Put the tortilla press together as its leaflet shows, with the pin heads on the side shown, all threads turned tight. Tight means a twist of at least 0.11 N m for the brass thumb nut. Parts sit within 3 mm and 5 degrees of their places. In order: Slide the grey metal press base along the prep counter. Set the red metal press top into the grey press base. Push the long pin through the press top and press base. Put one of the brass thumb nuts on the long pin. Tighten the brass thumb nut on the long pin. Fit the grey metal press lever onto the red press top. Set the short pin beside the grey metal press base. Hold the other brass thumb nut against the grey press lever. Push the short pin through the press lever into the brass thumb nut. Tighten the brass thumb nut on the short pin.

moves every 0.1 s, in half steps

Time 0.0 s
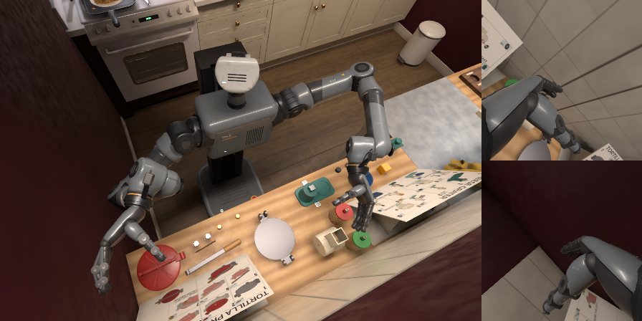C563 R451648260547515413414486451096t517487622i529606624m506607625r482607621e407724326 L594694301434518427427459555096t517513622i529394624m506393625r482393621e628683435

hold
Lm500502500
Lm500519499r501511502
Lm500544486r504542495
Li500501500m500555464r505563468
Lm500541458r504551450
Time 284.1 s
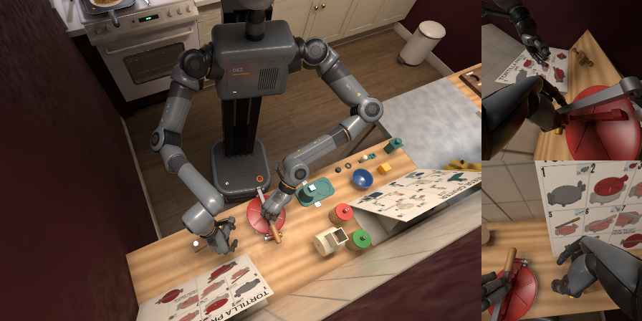C563 R504729292545578544500549413018t517522623i526570625m506544575r487540567e443704371 L540748315503594467572521566000t513465623i525441624m506455563r486457556e628688398

L501504502493504498500
L501504502
L501502502499502498500
L500502500
L498502501
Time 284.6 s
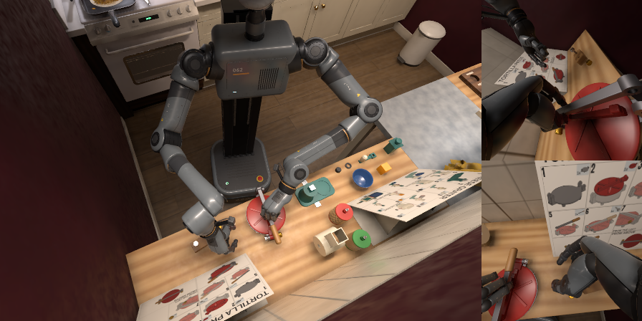C563 R504729292545578544500549413018t517522623i526570625m506544575r487540567e443704371 L541750315503594465573522564000t514465623i525441624m506455563r486457556e628689399

L498504501
hold
L501500502
L501498502498500501500
hold
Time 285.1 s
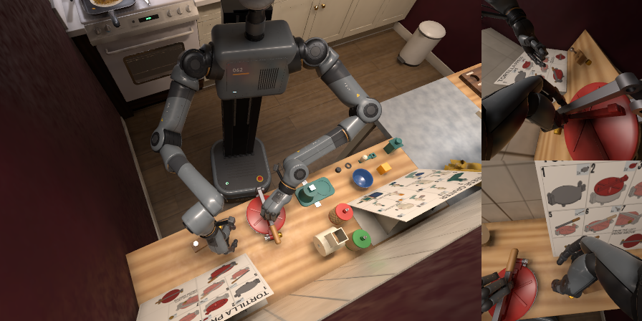C563 R504729292545578544500549413018t517522623i526570625m506544575r487540567e443704371 L541750315503593464573522564000t514465623i525441624m506455563r486457556e628690399

hold
L498500501
hold
L500498500500502497500
L500498500499504496500
L498498501499504496500
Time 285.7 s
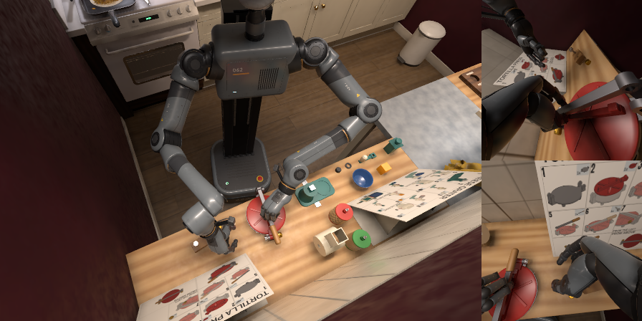C563 R504729292545578544500549413018t517522623i526570625m506544575r487540567e443704371 L540750315504593464575521563000t514465623i525441624m506455563r486457556e627690399

L498498501500504497500
hold
L500500500499504498500
hold
L500498500499504498500
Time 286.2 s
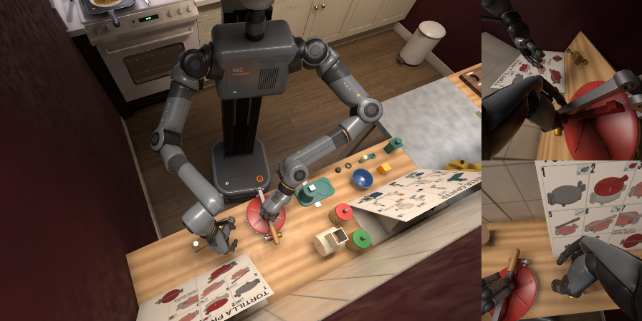C563 R504729292545578544500549413018t517522623i526570625m506544575r487540567e443704371 L540751315504593464577520561000t514465623i525441624m506455563r486457556e627688398

L501498502499504498500
L501498502497504500500
L501500502497504500500
L501500502497504500500
L501500502497504500500
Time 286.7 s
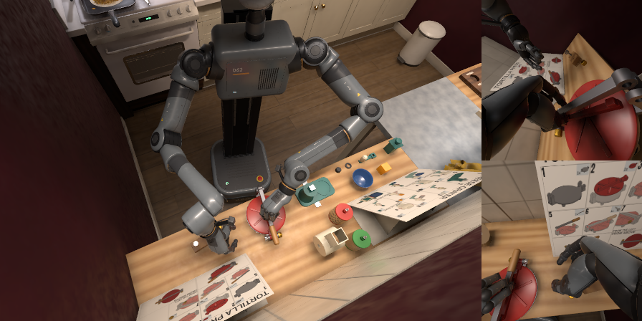C563 R504729292545578544500549413018t517522623i526570625m506544575r487540567e443704371 L540751315503593462579521557000t514465623i525441624m506455563r486457556e628688398

hold
hold
L500498500
hold
hold
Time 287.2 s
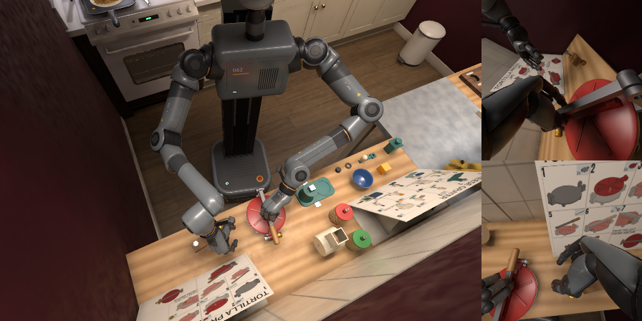C563 R504729292545578544500549413018t517522623i526570625m506544575r487540567e443704371 L541751315503592462580521556000t514465623i525441624m506455563r486457556e628688398

L498500501503500500500
L500502500504500499500
L499504498507500500500
L499506498508500501500
L499506498508500501500
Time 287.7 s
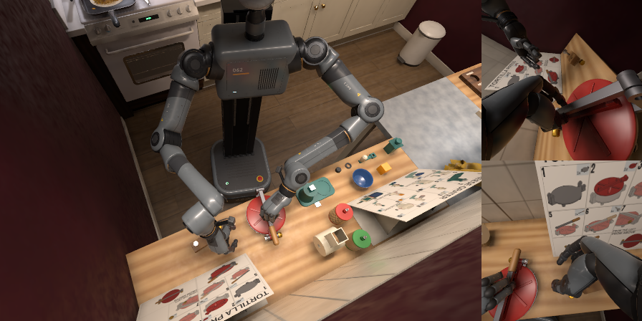C563 R504729292545578544500549413018t517522623i526570625m506544575r487540567e443704371 L540752315503594466580518557000t514465623i525441624m506455563r486457556e627686396

L500506500510500500500
L500504500507500500500
L499502498503500500500
L498502501503500500500
L498500501503500500500t507477491i498525487
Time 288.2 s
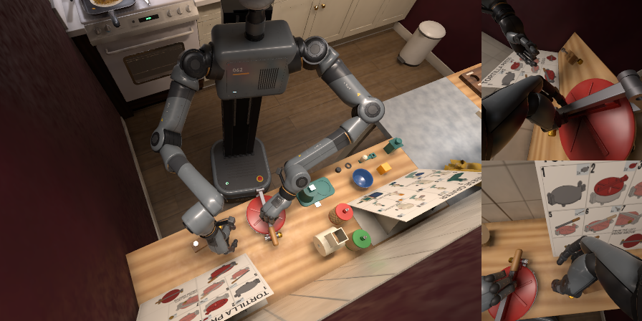C563 R504729292545578544500549413018t517522623i526570625m506544575r487540567e443704371 L540754314503596472580515558000t514465623i525441624m506455563r486457556e626684394

hold
hold
hold
L501500502
L500500503
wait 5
L500502500t504488497i499513495
Lt501500500i500501500
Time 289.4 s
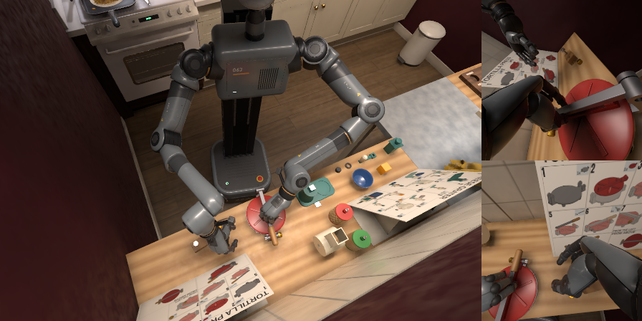C563 R504729292545578544500549413018t517522623i526570625m506544575r487540567e443704371 L540754315503596472580515558001t513466623i525441624m506455563r486457556e626684394

Lt500501500i500499500
Lt500501500i500498500
Lt500501500i500498500
Lt500502500i500498500
Lt502508500i501493500m500501504r500502504
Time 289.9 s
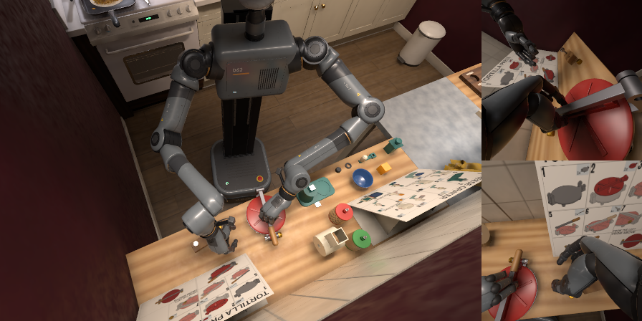C563 R504729292545578544500549413018t517522623i526570625m506544575r487540567e443704371 L540755315503596472580515558006t513469623i525438625m506455563r486457556e626684394

Lt503507500m500500506r500503506
Li500497500m500500506r500502507
Lt502501500m500500506r500501506
Lm500501505r500500504
Lm500501504r500500503
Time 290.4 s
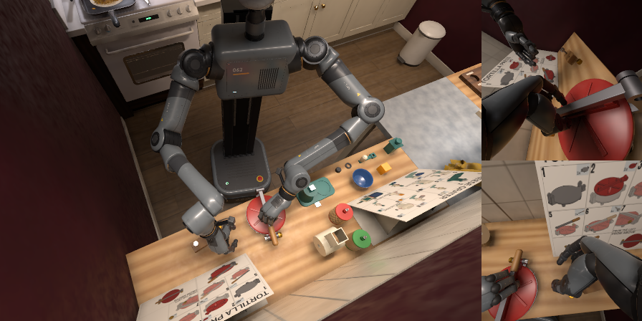C563 R504729292545578544500549413018t517522623i526570625m506544575r487540567e443704371 L540755315503596472580515558013t516475623i525433625m506456573r487460565e626684394

hold
Li500499500
hold
R497500500497498502500t500502500i500499500 Lt500503500i500497500
R493500500489492506500t501506499i500495499m500500499r500500498
R485500504481484512500t500502500i500499500m500500501r500501500 L501496502
R476502505472474519500t500498501i500501501m500500501r500500501 L501492502
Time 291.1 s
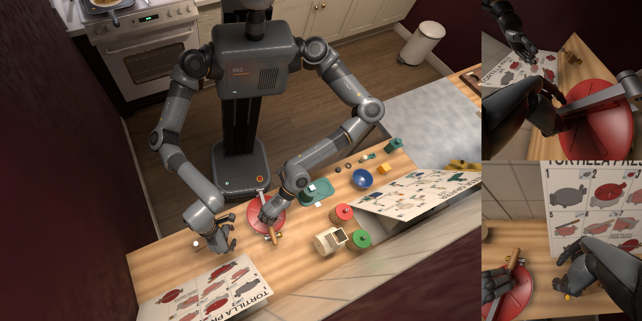C563 R502729292538583540503542409013t517526623i525567624m506544574r487540566e441704372 L540754315503596472580515558017t516477623i526431625m506457574r487460567e626684394

R469502506462468523500t500497501r500500501 L498484501
R466504505459466525500 L498474501
R465506506459466525500 L500474500
R465506506459464525500 L500482500
R466506508459464525500 L500490500
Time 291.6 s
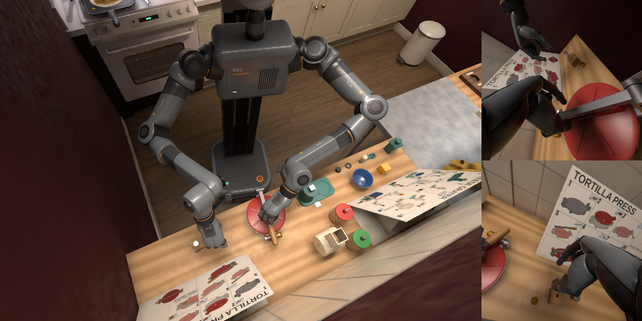C563 R492731292507599513527510404017t517523624i526569625m506544575r487540567e429704380 L540749315503596472580515558017t516477623i526430625m506457574r487460567e627680394

R466506508459466525500
R466508508459466525500e448492541 L500498500
R465510506459464525500
R463510507460464527500
R462510509459466525500
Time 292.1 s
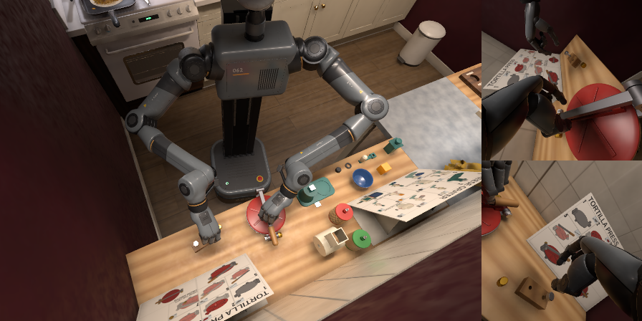C563 R482733293484595473558487419017t517523624i526569625m506544575r487540567e416703392 L540748315503596472580515558017t516477623i526430625m506457574r487460567e627680394

R462510509458466527500
R460512507458466527500
R464516505462468523500
R468524501469472518500
R475534494478480514500
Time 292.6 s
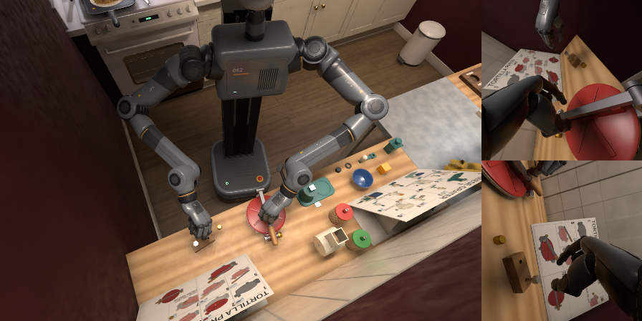C563 R472736294479574436583479448017t517523624i526569625m506544575r487540567e407701406 L540748315503596472580515558017t516477623i526430625m506457574r487460567e627680394

R484546489489490508500
R493546490
R497534492
R499518496
R499508498
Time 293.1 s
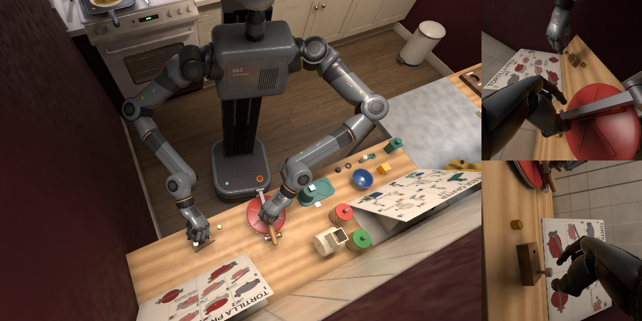C563 R470745291479570431586479453017t517523624i526569625m506544575r487540567e410707408 L540749315503596472580515558017t516477623i526430625m506457574r487460567e627680394

hold
hold
hold
R502502499t500501500i500499500
R500506497
R498514497498500501500
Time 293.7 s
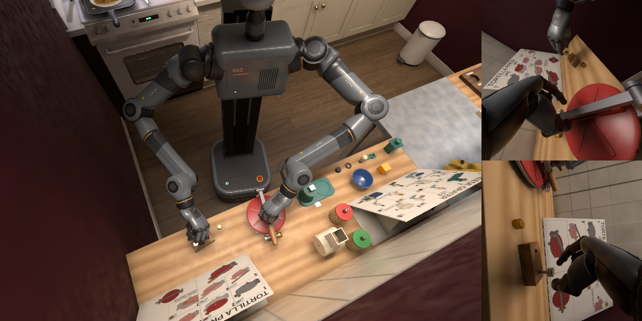C563 R470747291479570431586479453016t517524624i525569625m506544575r487540567e410707408 L540749315503596472580515558017t516477623i526430625m506457574r487460567e627680394

R496520495497498502500
R498524494
R498522494498498501500
R499516496
R499508498
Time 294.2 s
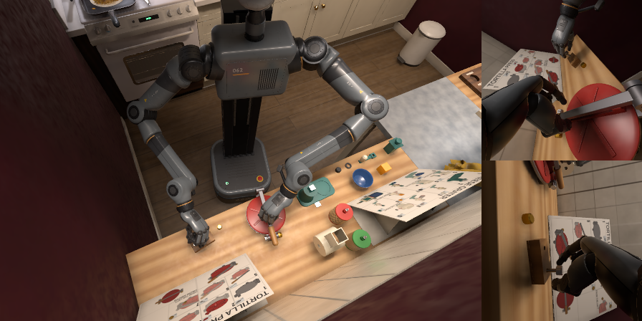C563 R469752289479568430587480454015t517524624i525568625m506544575r487540567e413711408 L540749315503596472580515558017t516477623i526430625m506457574r487460567e627680394

R499504498
hold
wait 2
Rt500506500i500494500
hold
Rt500505500i500493500
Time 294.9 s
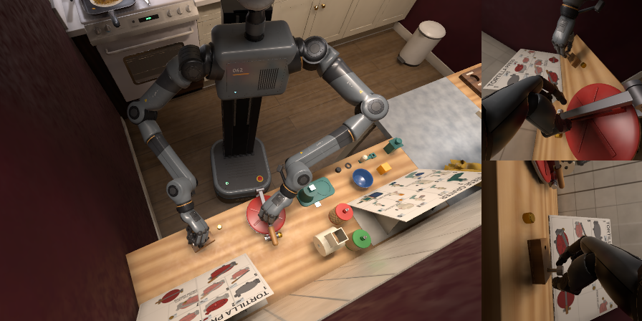C563 R469752289479568430586480454009t517528624i525564625m506544575r487540567e413711408 L540749315503596472580515558017t516477623i526430625m506457574r487460567e627680394

Rt500505500i500493500
Rt500503500i500498500
Rt500504499i499495498m500500499
Rt501508497i500491496m500500497r500500497
Rt501511496i499488495
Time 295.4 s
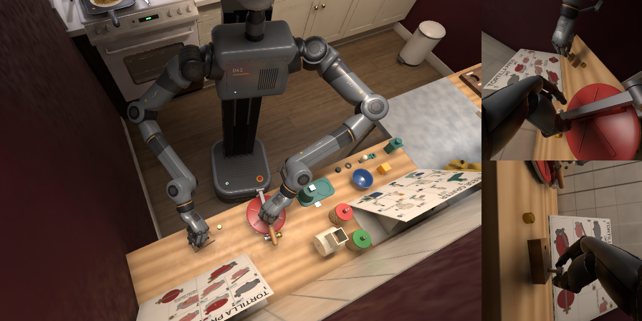C563 R469752289479568430586480454006t517530624i525561625m506544574r487540566e413711408 L540749315503596472580515558017t516477623i526430625m506457574r487460567e627680394

Ri499490497m500500497r500500497
Rt502512497m500500497r500500497
Rt502507498i499494498m500500497r500500497
Rm500500497r500500497
Rm500500497r500500497
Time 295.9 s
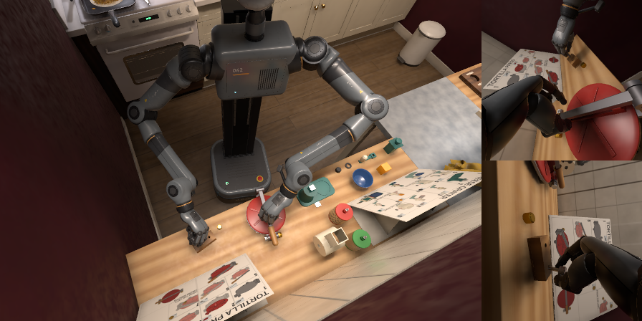C563 R469752289479568430586480454002t516533623i525558624m506544569r487540561e413711408 L540749315503596472580515558017t516477623i526430625m506457574r487460567e627680394

Rt501504499i500497499m500500499r500500499
Rt500501500i500500501m500500502r500500502
Rt500499500i500501500
Rt500498500i500501500
Rt500498500i500502499
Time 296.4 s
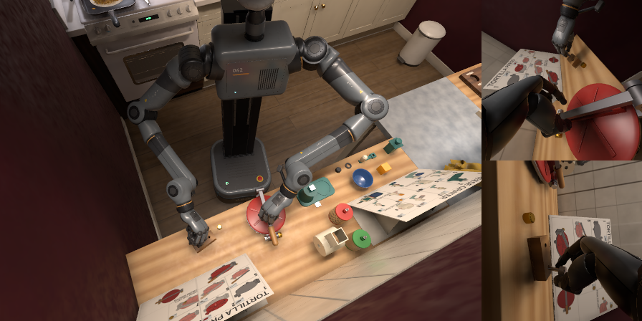C563 R469752289479568430586480454004t516531623i525560625m506544570r487540562e413711408 L540749315503596472580515558017t516477623i526430625m506457574r487460567e627680394

Rt500497500i500503500
Rt501493500i501509500m500500502r500500502
Ri501510500m500500503r500500503
Rt501496501i501507500m500500503r500500503
Ri500502500m500500503r500500503
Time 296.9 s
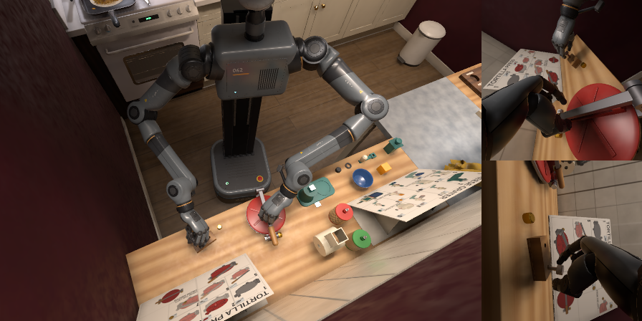C563 R469752289479568430586480454017t517524623i526571625m506544573r487540565e413711408 L540749315503596472580515558017t516477623i526430625m506457574r487460567e627680394

R500496503t500499500i500499500
R501490504t500499500
R501484504
R502476506
R502474506
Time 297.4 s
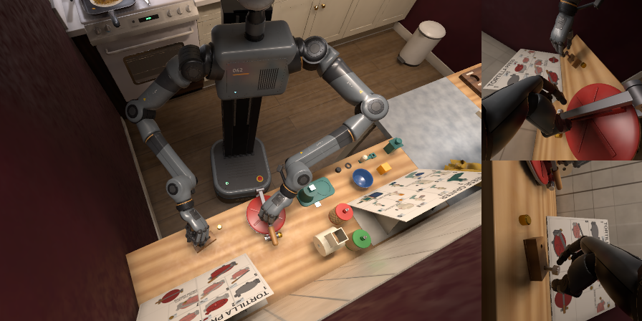C563 R469750290479568430586480454017t517523623i526570625m506544575r487540566e411709408 L540749315503596472580515558017t516477623i526430625m506457574r487460567e627680394

R501480504
R501488502
R501494502
hold
hold
hold
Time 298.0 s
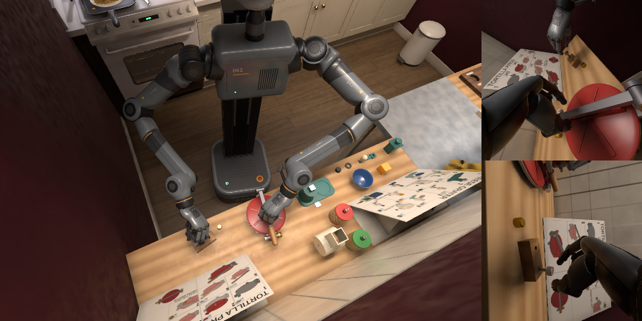C563 R470746291479568430586480454017t517523624i526570625m506544575r487540566e410707408 L540749315503596472580515558017t516477623i526430625m506457574r487460567e627680394

R504492489
R508484474498500501500
R514478455498498501500
R519478438498498501500
R522490429
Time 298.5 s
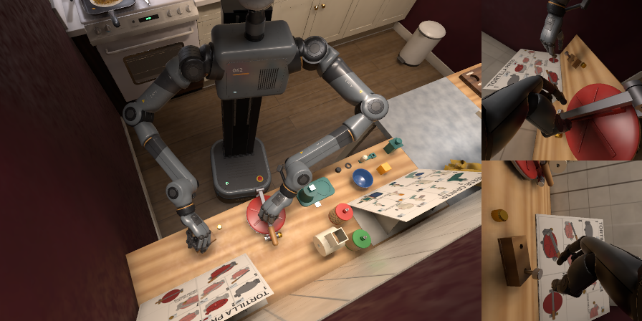C563 R472742282479567429587480455017t517523624i526570625m506544575r487540566e413705400 L540748315503596472580515558017t516477623i526430625m506457574r487460567e627680394

R523508433498498501500
R517514450
R510512470
R505508486
hold
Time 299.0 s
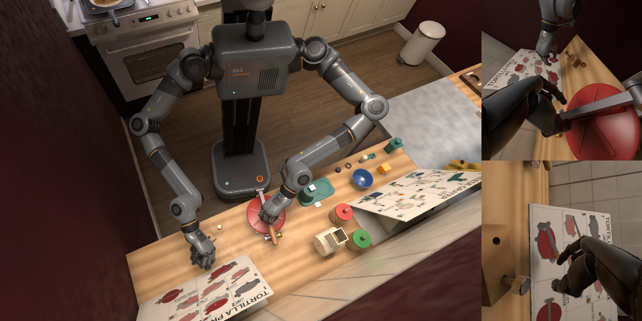C563 R476744270479567429587480456017t517523624i526570625m506544575r487540566e420706390 L540749315503596472580515558017t516477623i526430625m506457574r487460567e627680394

R500500500
hold
hold
R496494511
R492488526498498501500
R485482546
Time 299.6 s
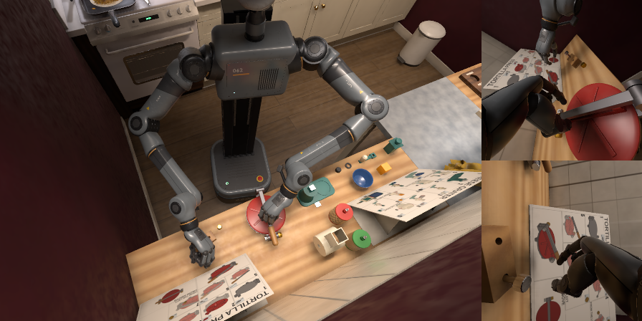C563 R475743272479566428588480456017t517523624i526570625m506544575r487540566e418706392 L540749315503596472580515558017t516477623i526430625m506457574r487460567e627680394

R481486564498496501500
R478500571498496501500
R479516568500496500500
R484522552
R489520533498498501500
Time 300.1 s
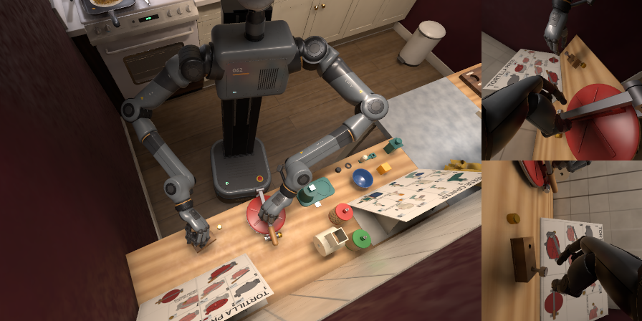C563 R470744289481566427589480459017t517523624i526570625m506544575r487540566e410705407 L540748315503596472580515558017t516477623i526430625m506457574r487460567e627680394

R495512514
R499504506
hold
hold
hold
R500492500
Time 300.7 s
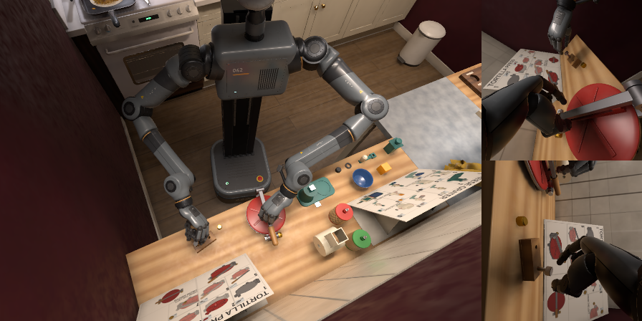C563 R470746291481565426589480460017t517523624i526570625m506544575r487540566e409706409 L540749315503596472580515558017t516477623i526430625m506457574r487460567e627680394

R500484500502500499500
R503486500
R503496500502502499500
R500506500502502499500
R500512500
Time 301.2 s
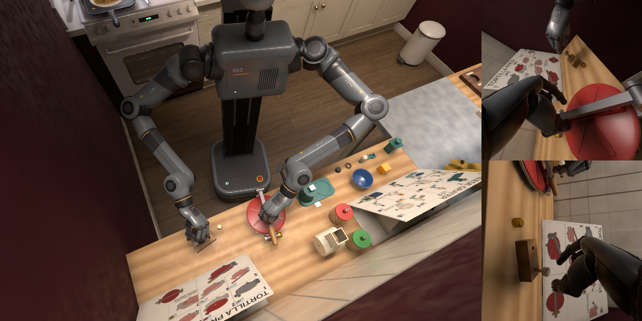C563 R470744291481566427589480459017t517523624i526570625m506544575r487540566e409705408 L540749315503596472580515558017t516477623i526430625m506457574r487460567e627680394

R500512500
R500506500
R501502502
hold
hold
hold
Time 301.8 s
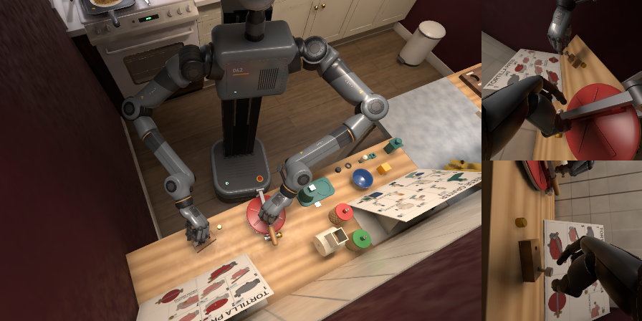C563 R470746291481566427589480459017t517523624i526570625m506544575r487540566e409706409 L540749315503596472580515558017t516477623i526430625m506457574r487460567e627680394

R499504498500500493500t500502500
R496508498498498484500t501506499i500496499m500500499r500500499
R495514496496498478500t500501500i500500501m500500501r500500501
R495520496495498476500t500504499i500497499m500500499r500500499
R496520495497498482500t500498501i500500501m500500501r500500501
